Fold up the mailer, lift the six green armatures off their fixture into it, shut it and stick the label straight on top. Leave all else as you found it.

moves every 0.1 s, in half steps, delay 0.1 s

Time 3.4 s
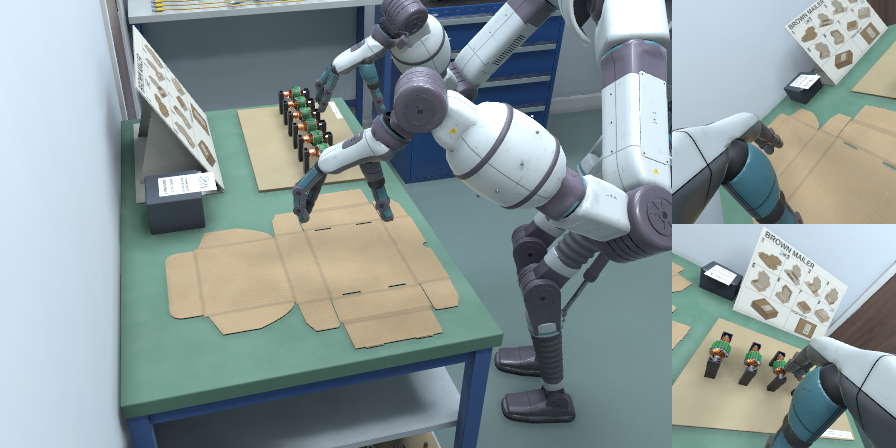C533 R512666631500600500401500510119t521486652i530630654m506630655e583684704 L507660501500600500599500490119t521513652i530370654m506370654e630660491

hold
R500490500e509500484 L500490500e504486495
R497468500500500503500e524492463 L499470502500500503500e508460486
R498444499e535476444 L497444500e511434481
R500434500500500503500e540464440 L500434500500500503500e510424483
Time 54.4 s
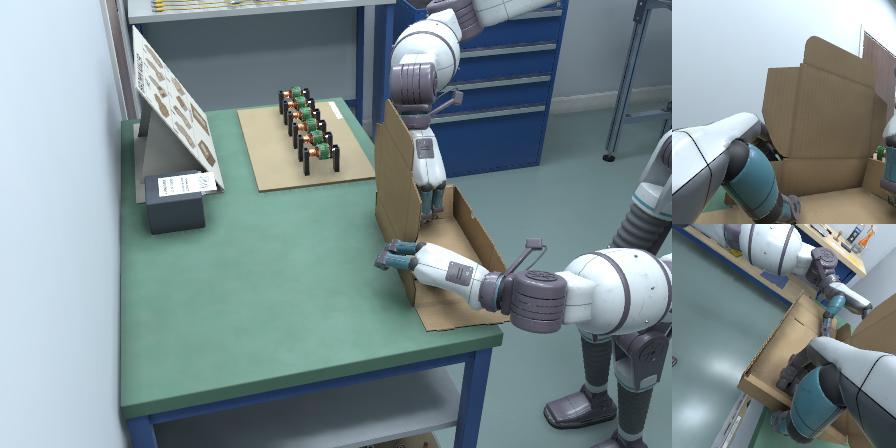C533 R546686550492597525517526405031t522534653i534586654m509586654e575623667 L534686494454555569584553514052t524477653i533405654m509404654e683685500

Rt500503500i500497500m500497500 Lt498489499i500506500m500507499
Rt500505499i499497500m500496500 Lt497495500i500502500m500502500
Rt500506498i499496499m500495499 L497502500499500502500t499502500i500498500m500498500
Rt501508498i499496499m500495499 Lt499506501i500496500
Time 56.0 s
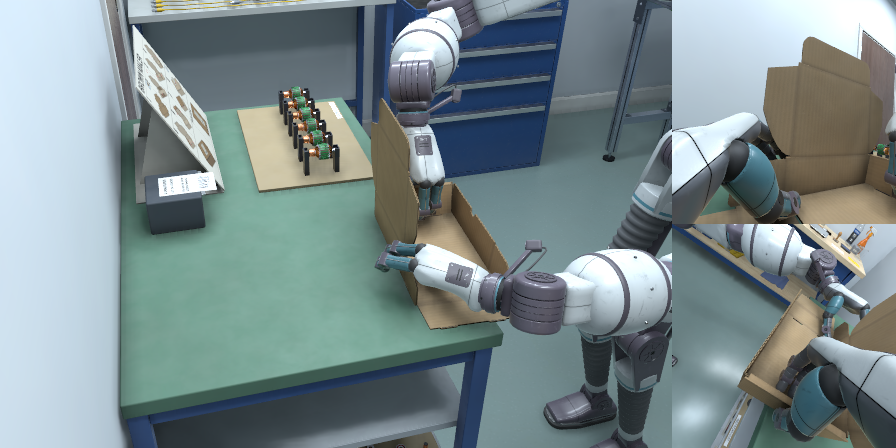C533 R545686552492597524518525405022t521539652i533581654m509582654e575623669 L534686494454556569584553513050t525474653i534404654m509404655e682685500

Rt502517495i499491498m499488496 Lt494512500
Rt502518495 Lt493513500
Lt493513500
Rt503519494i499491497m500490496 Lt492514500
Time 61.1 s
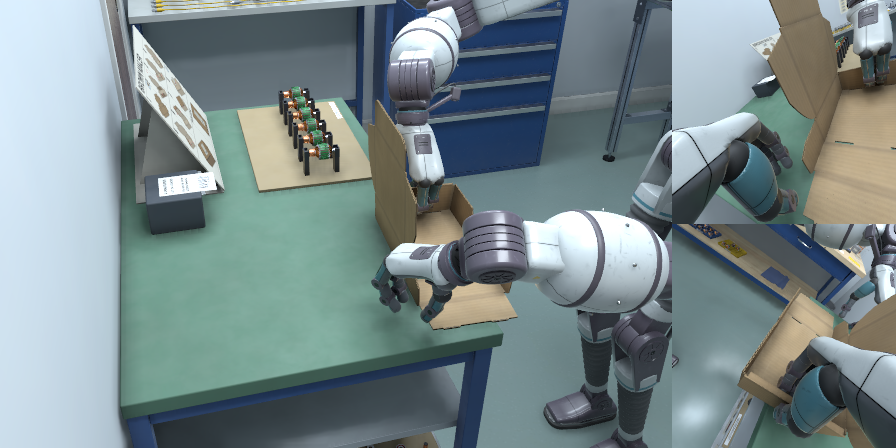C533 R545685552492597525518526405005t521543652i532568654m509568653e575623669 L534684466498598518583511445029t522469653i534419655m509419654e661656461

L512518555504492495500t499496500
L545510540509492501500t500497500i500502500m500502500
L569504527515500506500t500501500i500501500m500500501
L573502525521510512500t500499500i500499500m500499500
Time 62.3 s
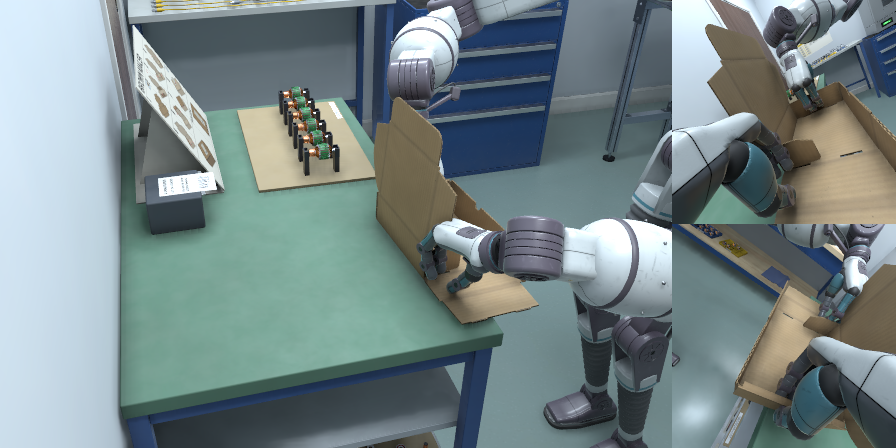C533 R545685554492597525518526405005t520538653i531562652m509566652e576623671 L551686489481594527557534425018t521463653i534422654m508427653e680668467

L488510558474532518500m502490503
Rm500490495 L483514564468532514500i500497501m502486504
Rt504541486 L476516571460532511500m502481505
R497502500500500500500i500498499m500495497 L498502499501500498500t500498500i499500500m503478506
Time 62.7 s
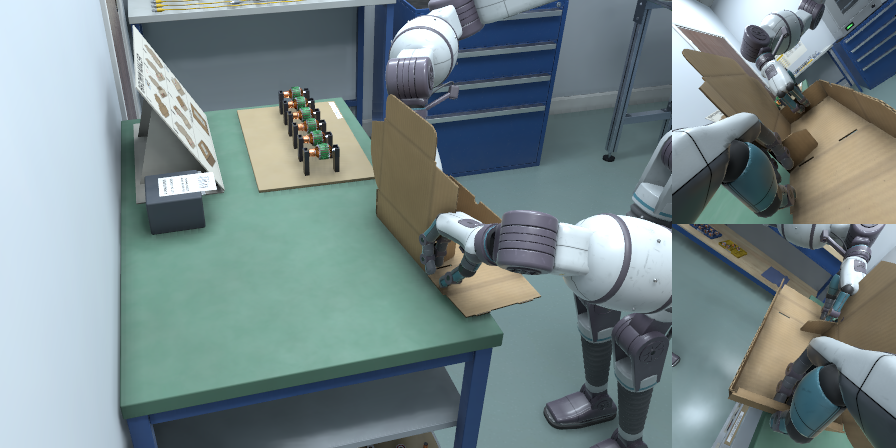C533 R545685556493597524517525405007t523530654i531555649m508559650e576623673 L548685493471593522540533414015t521463653i534421655m507435650e677667467

L497502500501500498500m504476507
Ri500499499 Lm504479505
Li500499500m504492502
Lm504494501
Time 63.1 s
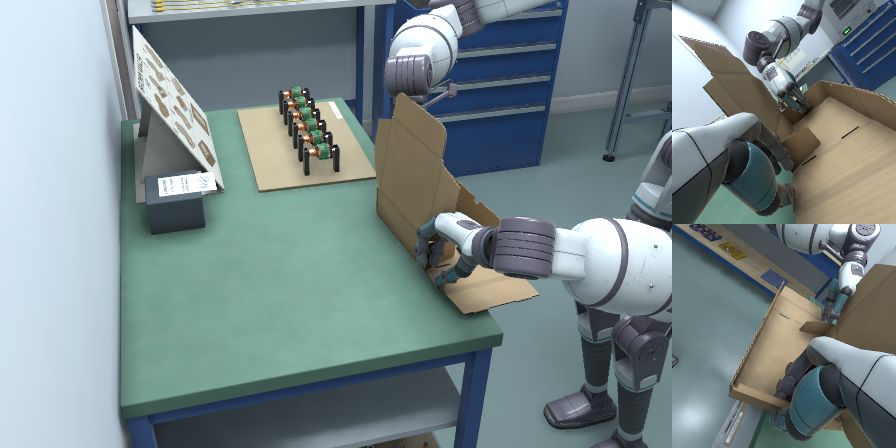C533 R545685557492597522518523404005t524535654i532558650m509563651e577623675 L547685493469592525539536415022t521462653i533423654m509416656e677667467

Lm504496500
Li501498501m503498500
L499504512m502500500
Lm501501500
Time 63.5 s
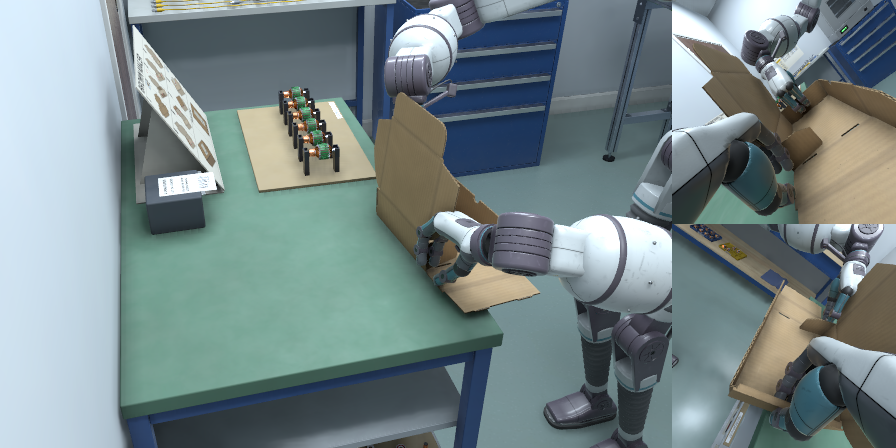C533 R545685557493597522518523404005t524535654i532558650m509563651e577623675 L547685492469592525539536415022t521462653i534423655m511415656e677667467

L502504504t500502500i500496500m501500499
L507502490m501501499
L513500472i500495501m500501499
L518494454i500495501m500502499
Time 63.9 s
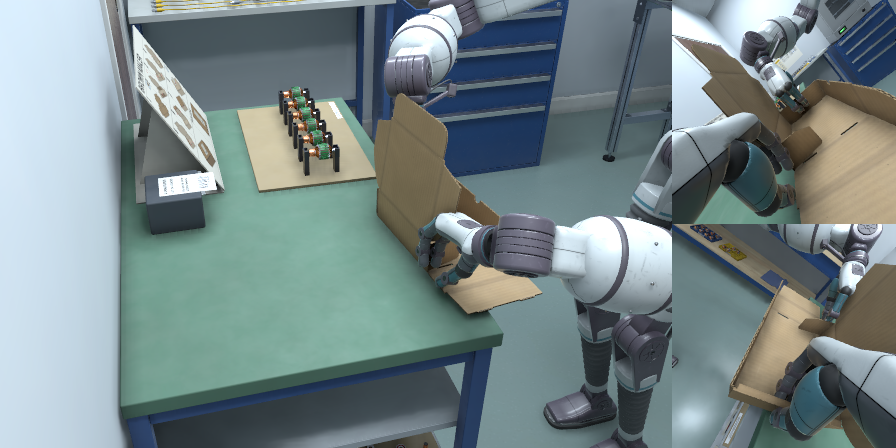C533 R545685556493597522518523404005t524537654i532560651m509565651e577623674 L549685490470592524538535414024t521463653i534421654m511416655e678667466

Rt502536486i498494497m499489495 L524490439493500500500m500503499
L527484431m499503499
Rt502535487i498492497m498487494 L525490444i500501500m499503499
L514496471i500502500m499502500
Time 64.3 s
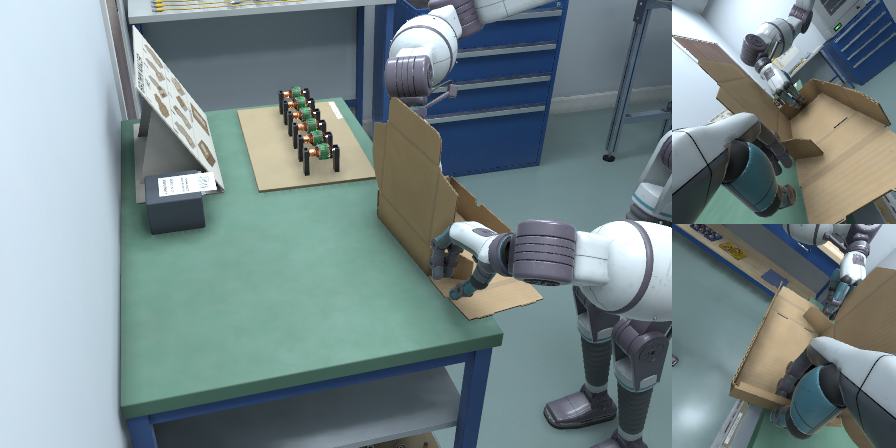C533 R545685556492597523518524405005t523539653i531561651m510566652e576623673 L554682478469593521538533413024t521463653i534418655m510420654e682663460

Li500503499
L497502500
Li500501500
hold
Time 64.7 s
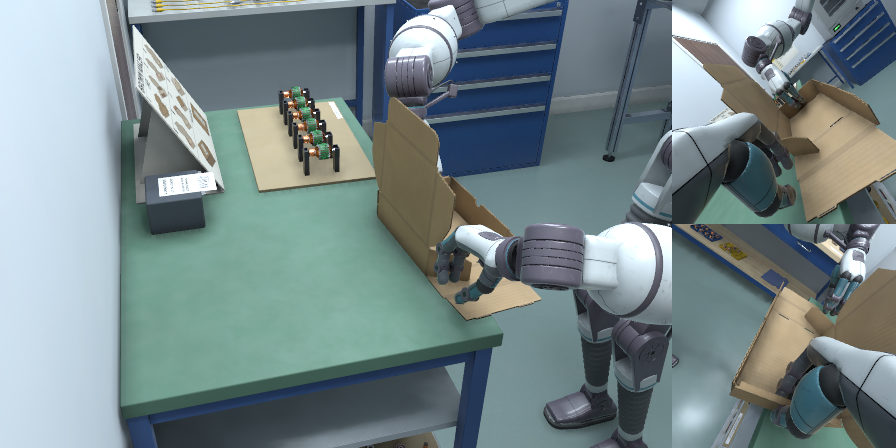C533 R545685556493597523518524405005t523538654i531561652m509566652e576623673 L554683477470593521538532413022t521463653i534421655m509421654e683663459

hold
L501504498
L503504500
L503504500
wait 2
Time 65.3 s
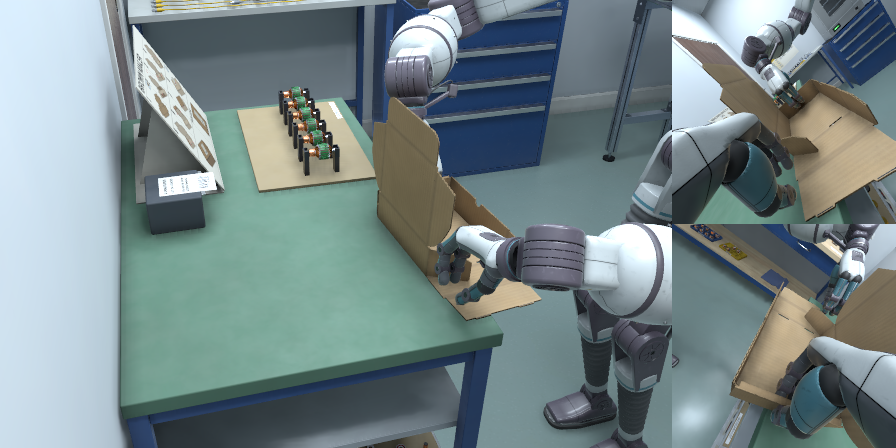C533 R545685556493597523518524405005t523539654i531561652m509566652e576623673 L555683477470593521538532413022t521463653i534421655m509421654e683663459

R497506500t503534487i499491495m499486493 L499504504503490492500
R496506499503504500500 L496506509508478486500
R493506500503506500500 L490508510509474484500
R491506499504508501500 L484506508509474484500
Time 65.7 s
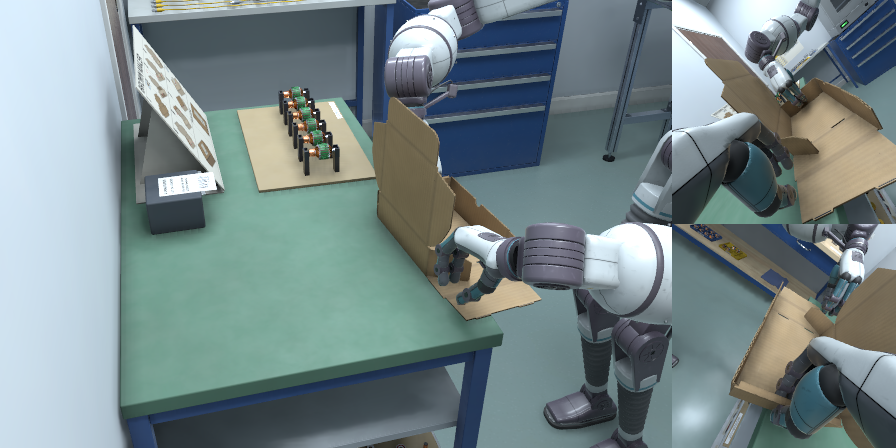C533 R544685556493597523517524404005t524538654i533561651m511565652e576623673 L554684478474594522548532418022t521463653i534421655m509421654e684664461

R488506499503508502500 L478506506507476483500
R487506498503510500500 L473508507508478481500
R486506499503510500500 L471508506508478481500
R486506499503510500500 L473508507507478483500
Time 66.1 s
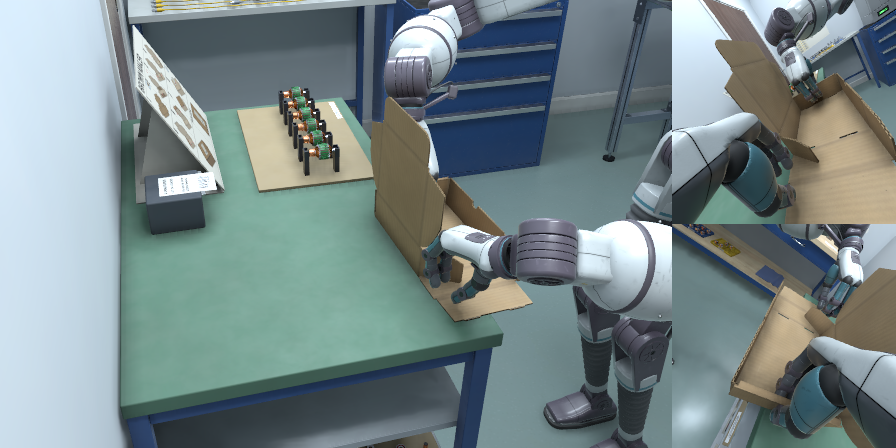C533 R543685555494597523512524404005t525538654i533561651m511565652e576623672 L550685480482596523564530429022t521463653i534421655m509421654e680664462

R488506499503508500500 L477508508507478483500
R490506500503508500500 L483506507507476483500e487506515
R490506500 L488508506506474482500
R493506500502504501500 L494508508504474484500
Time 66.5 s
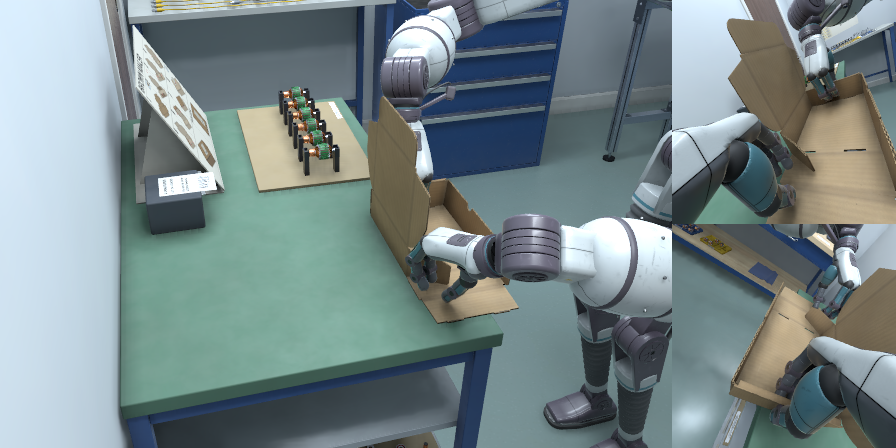C533 R541685555495597524507524403005t525538654i533561651m511565652e576623672 L547686481490596526578524442022t521463653i534421655m509421654e677665464

R497512500 L498506506503482490500
R499516502503502500500 L500502503
hold
hold
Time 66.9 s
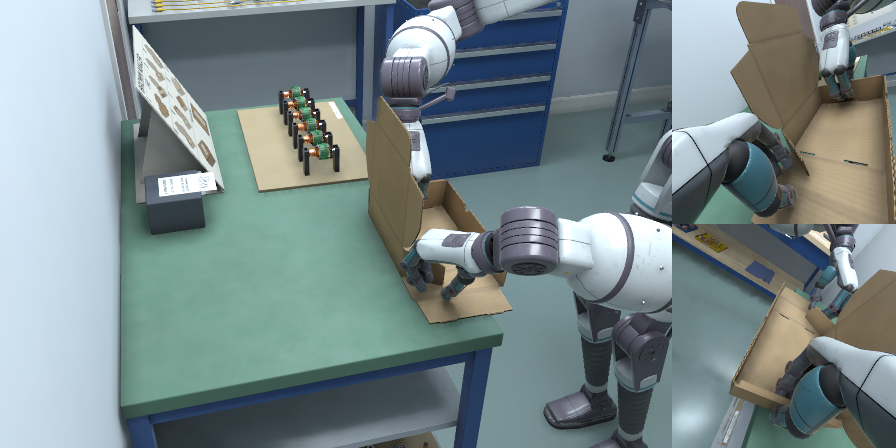C533 R540685555495597524506524403004t524538654i533561651m511565652e576623672 L547687483493596527585520451022t521463653i534421655m509421654e678666465

R498516503
hold
Rt501536486i498493498m496490496
hold
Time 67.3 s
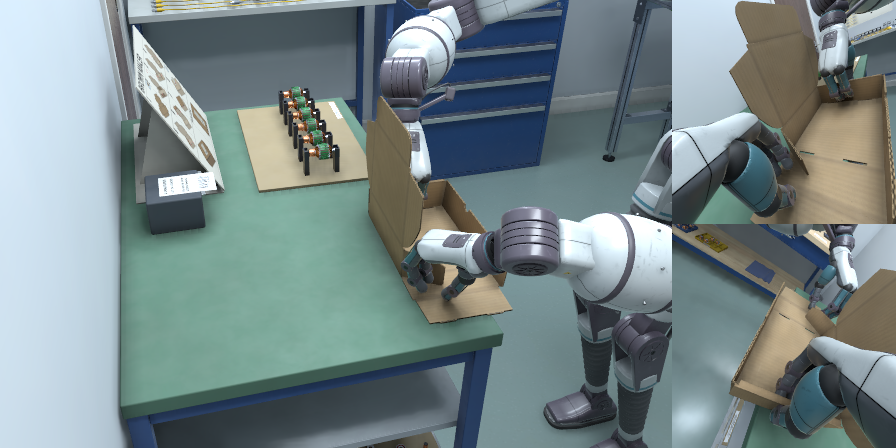C533 R540685555495597524506524403004t524538654i533561651m511565652e576623672 L547687483493596527585520451022t521463653i534421655m509421654e678666465

hold
L494500498
hold
hold
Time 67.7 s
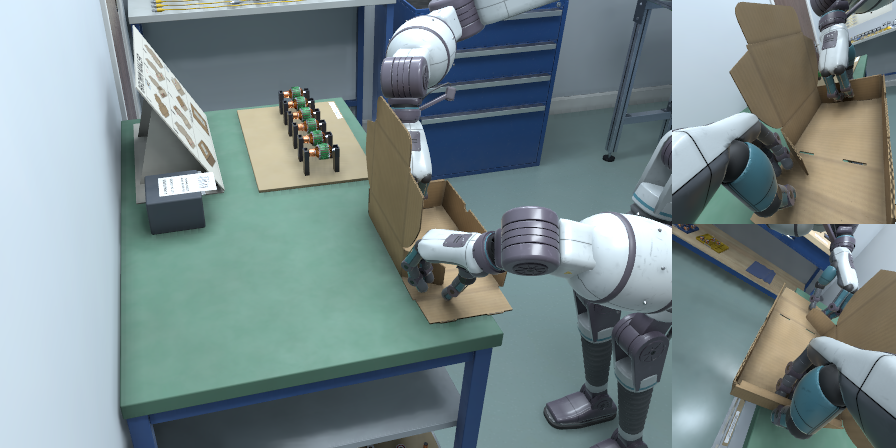C533 R541685555495597524507524403005t523539653i532561652m508566652e576623672 L546687482493596527585520451022t521463653i534421655m509421654e678666465

hold
L512504511501512508500
L524506525503526517500
L524508539499532522500
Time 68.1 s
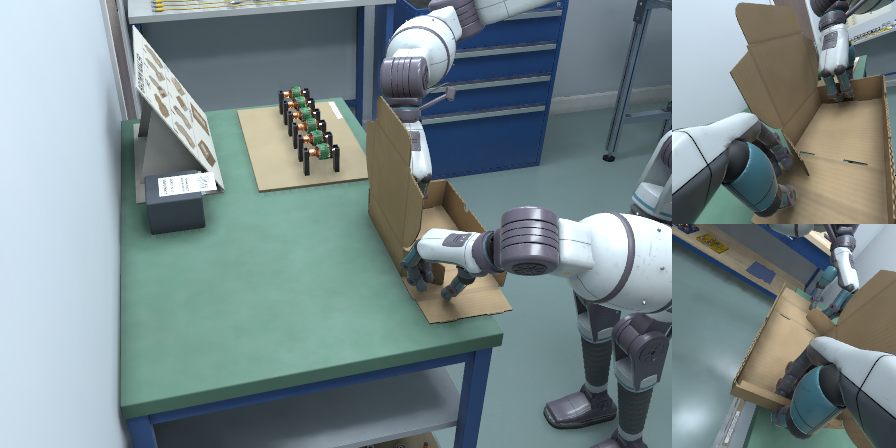C533 R541685555495597523507524403005t523539653i532561652m508566652e576623672 L548687484491596528581523447022t521463653i534421655m509421654e680667466

L513506547495534521500
L505506551492532521500
Rm500488494 L502508548490532520500t502498500
L497514549488530521500t506493500
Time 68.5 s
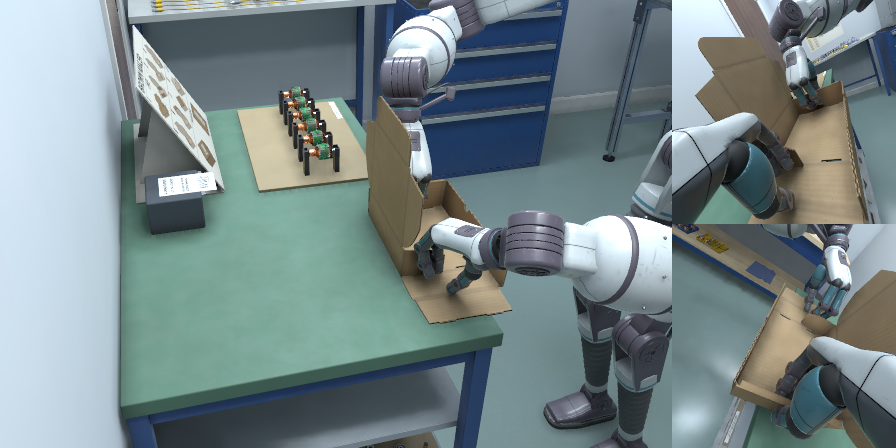C533 R541685555495597524507524403005t523539653i532561652m508566652e576623672 L551686492482595526563531429030t515471654i534421655m509421654e681668467

L487518549486530519500t509488499
L478520551483528517500t511482498
R497516498 L471522551481528516500t513476497
L465512541478526514500m500499500
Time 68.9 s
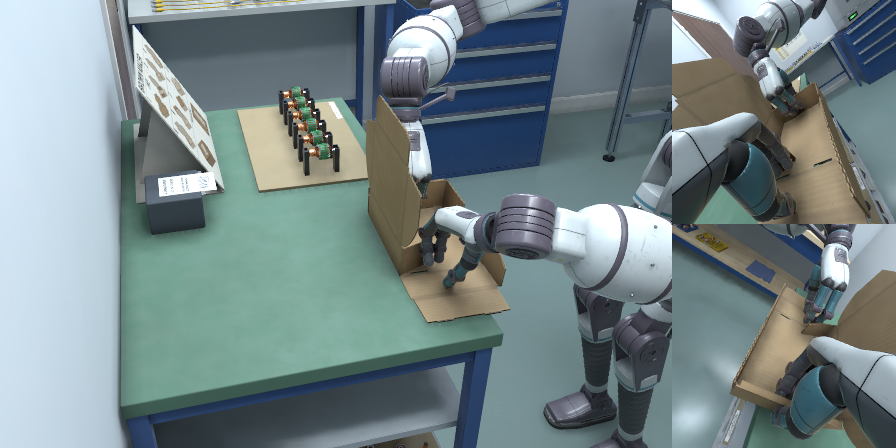C533 R541685555495597524506524403005t523538653i532561652m509565652e576623672 L549688500475595517543527414020t521461653i534421655m509421654e677667467

L461506536475524511500
L453504538470520508500t501501501
L449502537469518505500t498502501
L463504528479512502500t497499500
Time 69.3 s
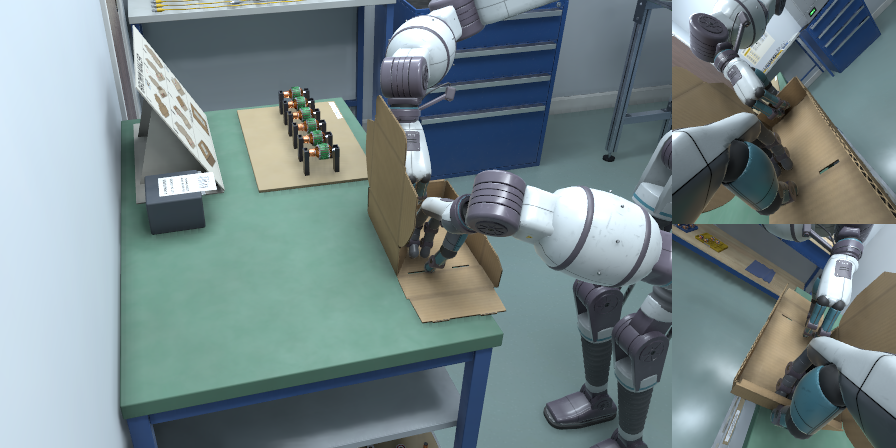C533 R541685555495597524506524403004t524538653i532561652m509564652e576623672 L542688506470595502528511405022t526464654i534421655m509421654e666663468

L485504511494504501500t497495499i500499500m500498501
L515502489514494498500t498492498m500498500
L536502474529488494500t498491497
L546500460535480489500t500492498i500498500m500498500
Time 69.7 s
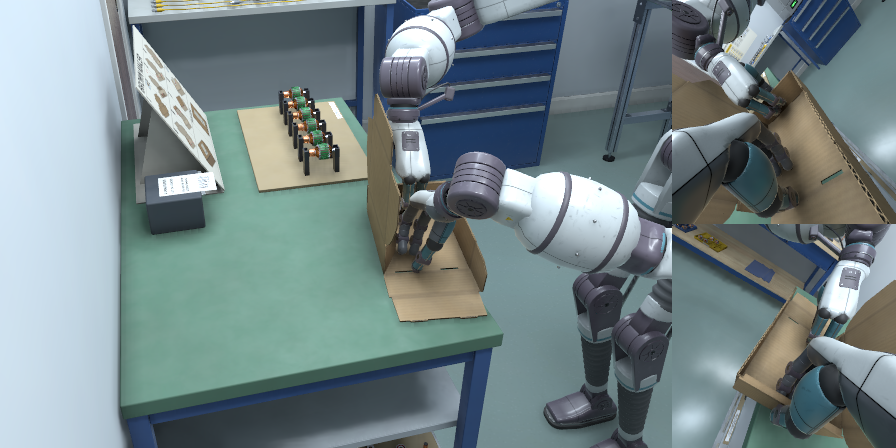C533 R540685555496597524506524403004t524538654i532562652m509563652e576623672 L541688508470595502526510404025t521466654i534420655m509419655e668664468

L544500453532476486500m500499500e555518495
L537498442526472482500t500502500i500498500m500498500e546512494
L528498437521470478500t500505501m500499500e535502489
L520496431518468476500t500508501i500497500m500498500
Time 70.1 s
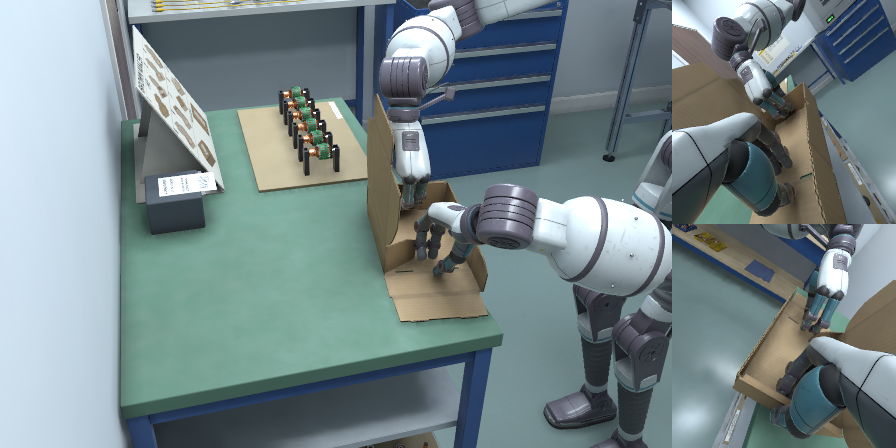C533 R540685555496597524506524403004t524539653i532562652m509563652e576623672 L550687499478596517543525414023t521461652i534418655m509418654e677666466

L514498433514470478500
L507500456509480484500
hold
hold
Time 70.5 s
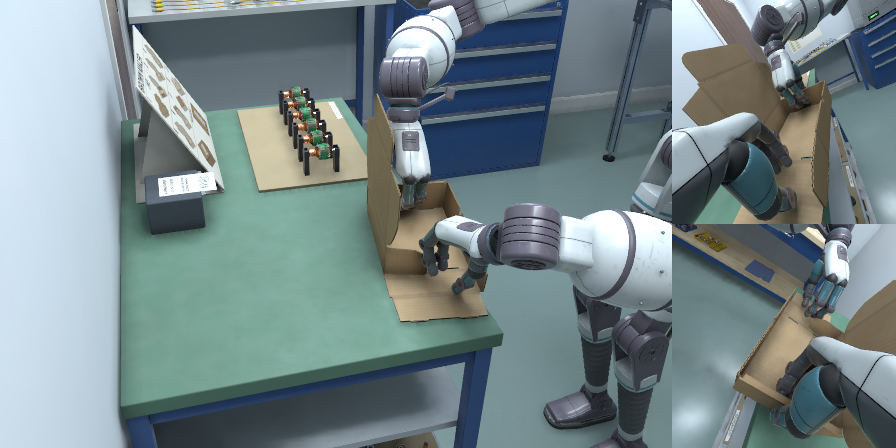C533 R540685555496597524506524403004t524538654i532562652m509563652e576623672 L553686488487597523561526425032t521468653i534416655m509416654e680665464

hold
hold
hold
L497504498
L498506496
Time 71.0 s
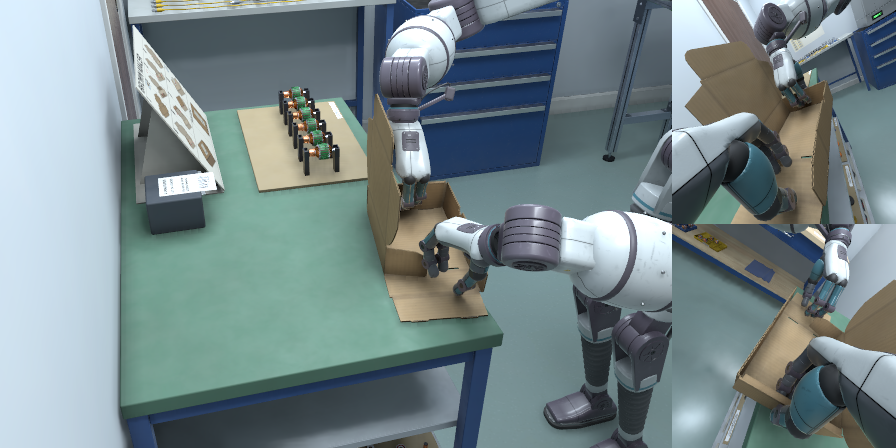C533 R540685555496597524506524403004t524539653i532562652m509563652e576623672 L553687488487597522561525425032t521468653i534416655m509416654e680665463

hold
hold
hold
R498512499 L502498497497498498500t500501500i500499500m500499500
R498508499 L507494493495496494500
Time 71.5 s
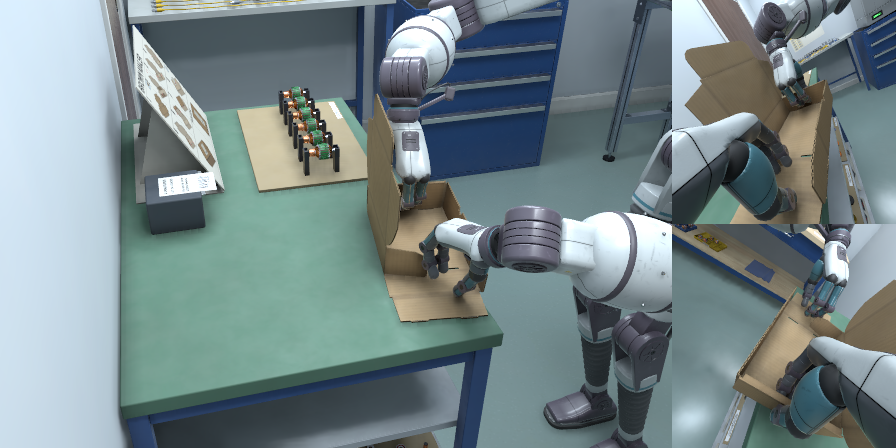C533 R540685555496597524506524403004t524539653i532562652m509564652e576623672 L553687488488597522561525425032t521468653i534415655m509416654e680665463

L513492492495492494500t500503500i500497500m500497500
R500508500502496501500 L519492494495490494500t500501500i500499500m500499500
R502508501502494501500 L528492498495488494500t500504500i500497500m500497500
R502508501503490500500 L536492499495484494500t500501500i500499500m500499500
